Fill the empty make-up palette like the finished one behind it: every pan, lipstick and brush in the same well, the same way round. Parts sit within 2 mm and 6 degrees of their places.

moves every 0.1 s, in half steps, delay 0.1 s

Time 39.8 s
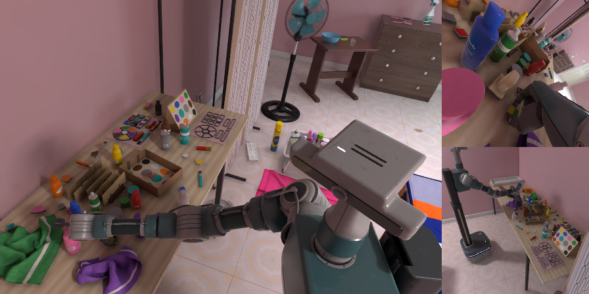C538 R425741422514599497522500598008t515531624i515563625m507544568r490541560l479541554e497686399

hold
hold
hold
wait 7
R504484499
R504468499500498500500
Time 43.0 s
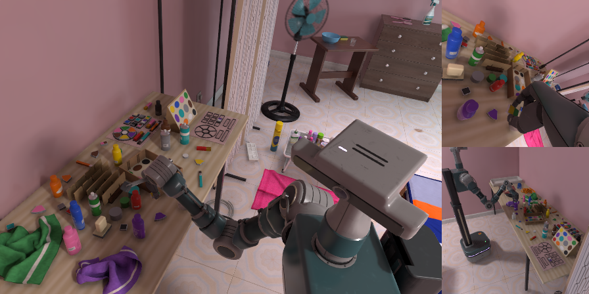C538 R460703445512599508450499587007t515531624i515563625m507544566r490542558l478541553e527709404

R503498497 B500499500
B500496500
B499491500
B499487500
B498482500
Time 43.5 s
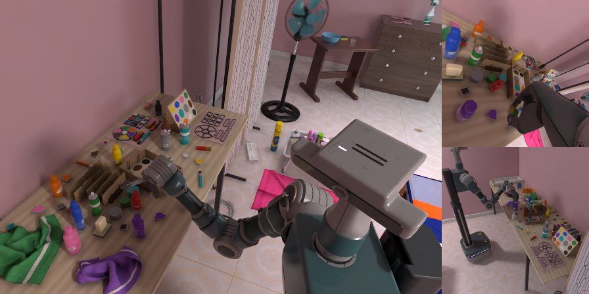C538 R460703446512599508450499587008t515531624i515562625m507544567r490541560l479541554e528709406

B498478500
B498474500
B498471499
B498468499
B497464500
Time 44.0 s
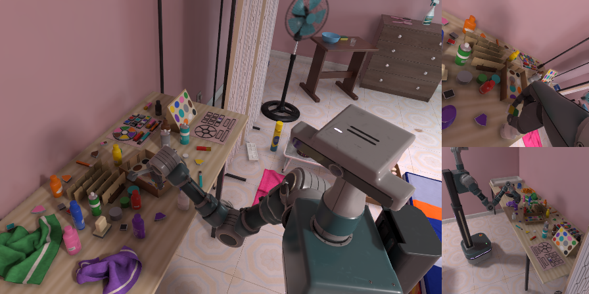C538 R462703458512599507451499587008t515531624i515562625m507544567r490541560l479541554e529709417

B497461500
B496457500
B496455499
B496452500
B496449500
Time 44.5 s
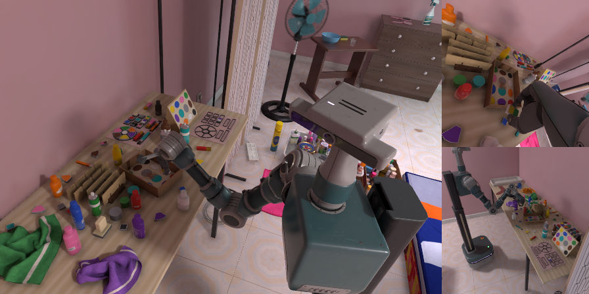C538 R465703478512599507451499587008t515531624i515562625m507544567r490541560l479541554e533709437

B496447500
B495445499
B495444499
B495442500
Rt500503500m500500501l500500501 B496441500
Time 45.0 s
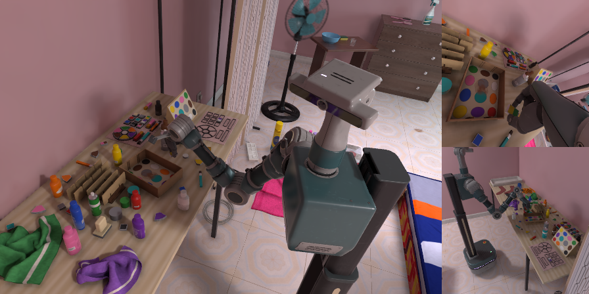C538 R470703505512599507451499587006t516532624i516561624m507544567r490541560l479541554e537709464

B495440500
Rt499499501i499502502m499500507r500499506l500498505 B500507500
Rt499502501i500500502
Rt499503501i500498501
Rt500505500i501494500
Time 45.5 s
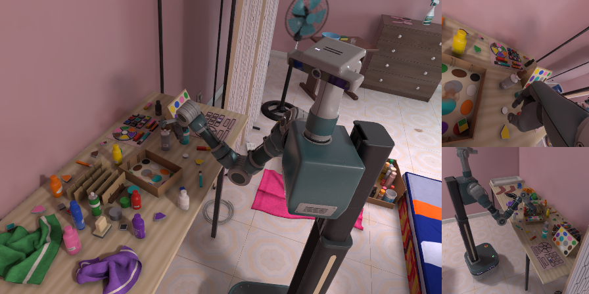C538 R473706527512599504450503587003t515534624i515561626m506543573r490540565l479539559e539709478

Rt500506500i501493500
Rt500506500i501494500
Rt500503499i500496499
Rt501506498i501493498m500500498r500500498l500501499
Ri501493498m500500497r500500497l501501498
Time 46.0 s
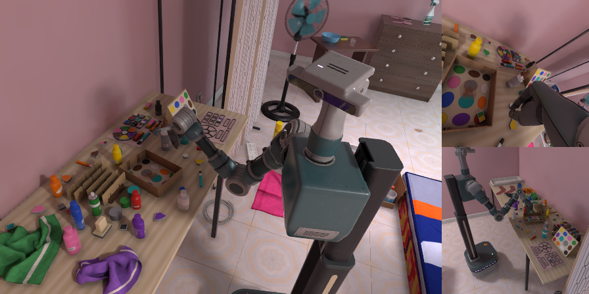C538 R471703516512599507451500587000t515541625i516554626m506544574r490540566l479539559e538709474

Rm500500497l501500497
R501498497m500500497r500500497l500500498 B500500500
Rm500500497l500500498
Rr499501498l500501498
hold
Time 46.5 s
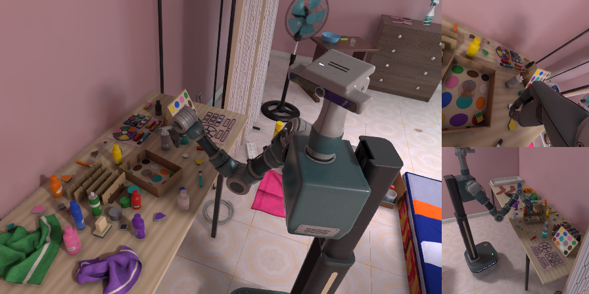C538 R471703516512599507451499587000t515541624i517552626m506544569r491540562l479539556e538709475

Ri501495498
R503498495500498500500t500505498
R494512489499486496500i501496498
R485526482499472490500
R482538477498464488500t501504499i501496499
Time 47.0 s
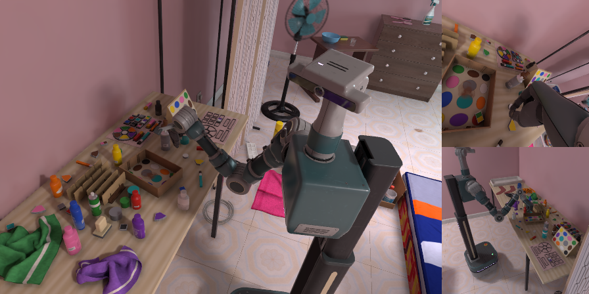C538 R471704516513599507448500585000t515541624i517552626m506544568r490541561l479540555e538709475

R482540477498462488500t500504499
R484544476496462489500
R484544478496460489500
R487546481498460488500t500503498
R491544484498462488500
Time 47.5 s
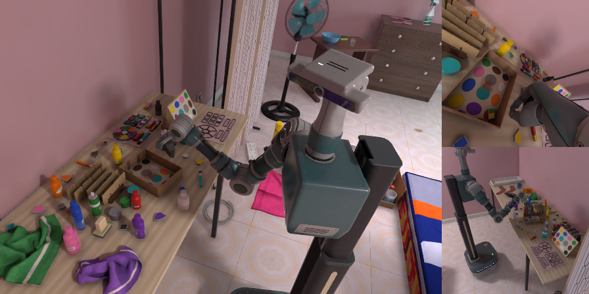C538 R466714510521597511423509564000t515542624i517553626m506544568r490541561l479540555e542710476

R493542485498462488500
R496540489496462489500
R498538494496462489500
R501536496496462489500
R504532499498462488500
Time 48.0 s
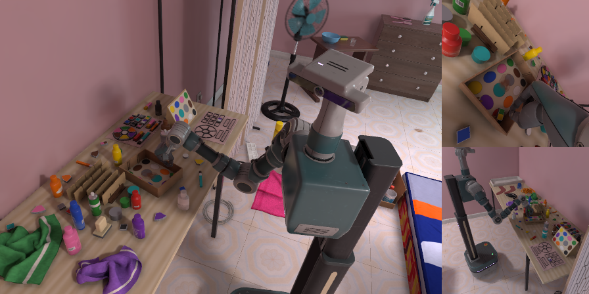C538 R464725508527595517408520534000t515541624i517552626m506544568r490541561l479540555e546711479

R506528498498462488500
R506524500498460488500
R506518500496462489500
R504512501497468491500
R504506499497474492500
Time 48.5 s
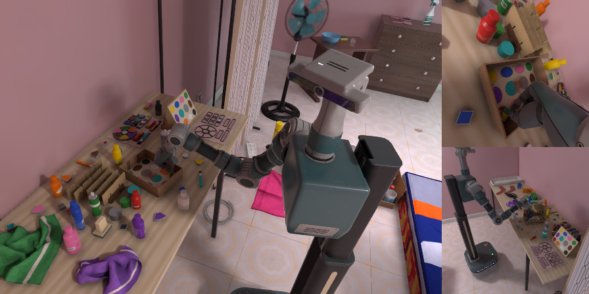C538 R465732509530592525405531501000t515541624i517552626m506544568r490541561l479540555e548709485

R504502499499484496500i500497499
R502500499
hold
hold
hold
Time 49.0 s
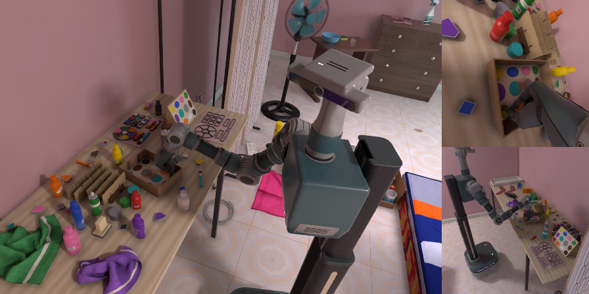C538 R465733509530591527407534489000t515541623i517552626m506544568r490541561l479540555e548708487

R504500499
R504504501
R504506501
R505508503
R505508503
R505508503
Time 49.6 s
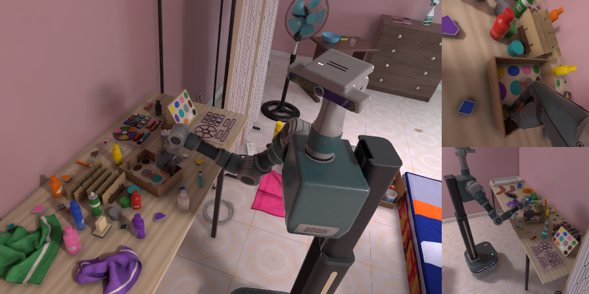C538 R466735510530591527407534489000t515541623i517552626m506544568r490541561l479540555e549708487

R505508503
R507508502
R505508503
R504506501
R502506499
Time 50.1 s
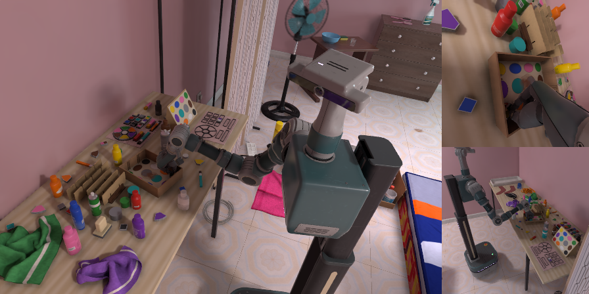C538 R467737511530591527407534489000t515541623i517552626m506544568r490541561l479540555e550709487

R501498497
hold
hold
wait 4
R499500498
R496500495
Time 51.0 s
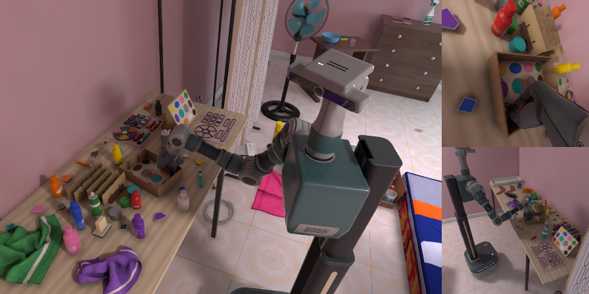C538 R467737511530591527407534489000t515541624i517552626m506544568r490541561l479540555e550709487

R491502492
R487502492t501503499i501498499
R482500489
R477500489
R477500487t500503499
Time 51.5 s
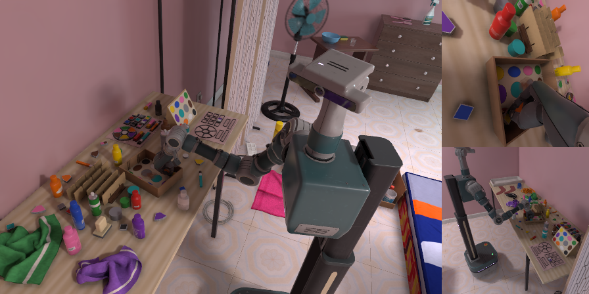C538 R463738509530591527407534489000t515540624i518552625m506544568r490541561l479540555e548708486

R477498489t500503499
R477500487
R477500487
R477500487
R479502488
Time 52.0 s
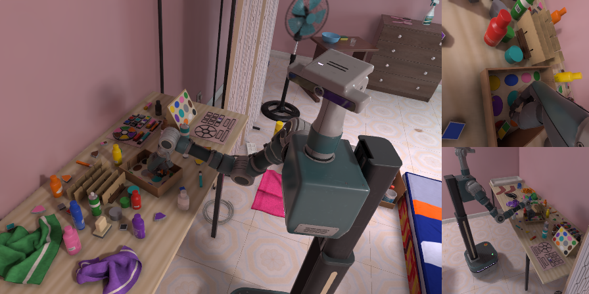C538 R457738506530591527407534489000t515541623i518552625m506544568r490541561l479540555e542707484

R487500492
hold
hold
hold
R502494499t500502499i500499499
R502490499500498500500t500494500i499506501m500500502r500500502l500500502
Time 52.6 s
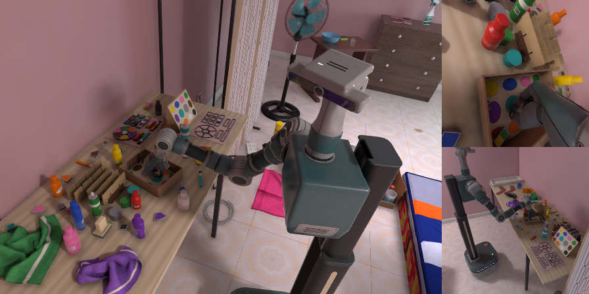C538 R454739505530591527407534489000t515541623i518552625m506544568r490541561l479540555e539706483

R502488499496486501500t500485501i498516501m500500505l501498503
R504488499490472501500t500482501i498517501m500500506r500500502
R506490500488464502500t500488501m500500503r500500502l500499503
R506490500488462502500t500495500i499506500m500500501r500500502
R506492498488462502500r500500502
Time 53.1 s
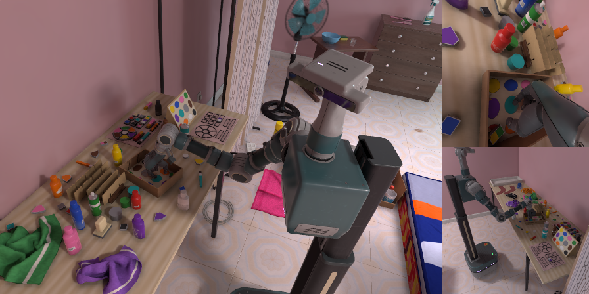C538 R455736505524593527410532469018t515524624i516570626m506544574r490541564l479538559e540705486

R506492498486462503500
R506494498486462503500r500499501
R507492502486464503500
R504494501488464502500t500501500
R506496500488464502500
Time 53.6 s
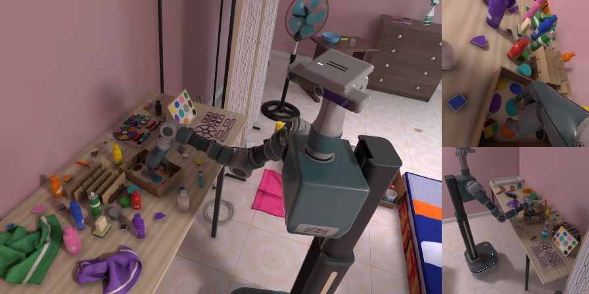C538 R455735506514597522426525438020t515523624i515572626m506544574r490540566l478539560e540702491

R506498500488462502500
R504496501486462503500
R504498501486462503500
R504498501488464502500
R506500500488464502500
